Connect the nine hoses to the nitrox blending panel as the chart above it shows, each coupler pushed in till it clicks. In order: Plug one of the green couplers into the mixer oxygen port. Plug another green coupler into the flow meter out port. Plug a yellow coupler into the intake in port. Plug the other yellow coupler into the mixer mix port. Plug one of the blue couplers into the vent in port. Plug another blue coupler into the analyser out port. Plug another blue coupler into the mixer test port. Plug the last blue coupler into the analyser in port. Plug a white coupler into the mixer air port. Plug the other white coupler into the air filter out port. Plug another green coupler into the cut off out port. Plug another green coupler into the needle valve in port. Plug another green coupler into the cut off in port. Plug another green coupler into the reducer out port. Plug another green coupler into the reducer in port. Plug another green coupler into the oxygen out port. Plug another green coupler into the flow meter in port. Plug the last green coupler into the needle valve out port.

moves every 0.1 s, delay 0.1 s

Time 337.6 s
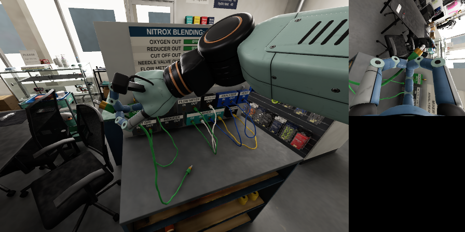C532 R467547319418554519495460591000t500493633i506504628m496510634e563517234 E483532

R484549519497513490500
R483547520496514491500
R483547523496515491500
R484546525496516491500
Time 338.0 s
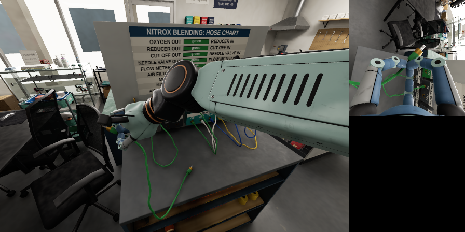C532 R460569327431566530506465593000t500493633i506504628m496510634e559516246 E483532

R485545527495517491500
R488542528495517493500
R491540529496518494500
R494538529496519494500
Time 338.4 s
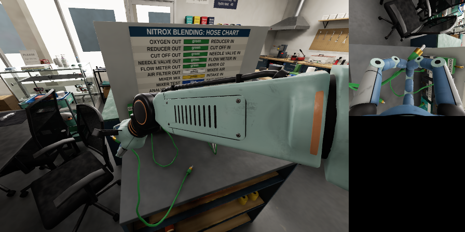C532 R455588339448576539525470592000t500493633i507504628m496510634e547518259 E483532

R496535529496519495500
R499532530496519496500
R501530530496519497500
R503529531496520497500
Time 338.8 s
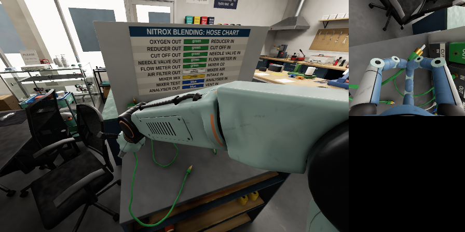C532 R454603351465582545547474584000t500493633i507504628m496510634e535522271 E483532

R503528531496520497500
R503528533496519497500
R502528536497519497500
R499529541497518497500
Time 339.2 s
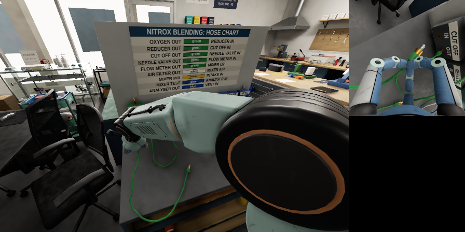C532 R455614363480586547565477572000t500493633i507504628m496510634e527527279 E483532

R496529545497515498500
R493524544498510499500
R492516538
R492510531
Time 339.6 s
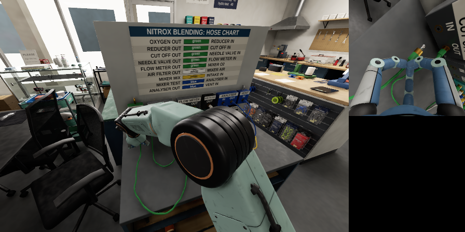C532 R454626381493589545579477557000t500493633i507504628m497510634e514541293 E483532

R494507522501500500500
R496504513t500518485i485491488m520481475
R498501505t500515488i489494492m516483481
hold
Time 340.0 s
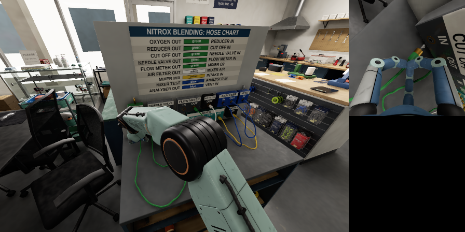C532 R451630392493589545579477557000t500493633i507504628m497510635e510550300 E483532

hold
hold
R499499501500501500500
R499498503499502500500
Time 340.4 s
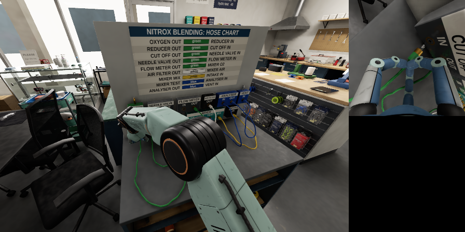C532 R451629392493589546579477557000t500493633i507504628m497510635e510550300 E483532

R498497505497503500500
R498496505497503500500
R498497504498503499500
R498498504
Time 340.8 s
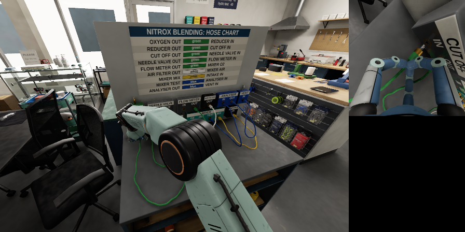C532 R450628394495590543581479554000t500493633i507504628m497510635e508553302 E483532

R498499505
R498500506
R498500506
R499500505
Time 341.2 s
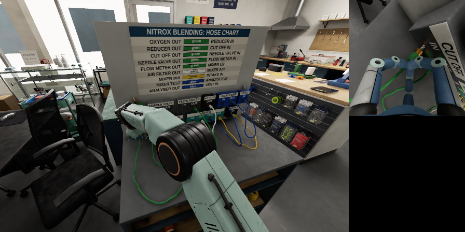C532 R449628395496590543582478553000t500493634i507504628m497510635e507556304 E483532

R499500505
R498500506t500516488i488493491m517482480
R498500507t500518486i486492489m519481477
R498500508t500519484i484491486m521480474
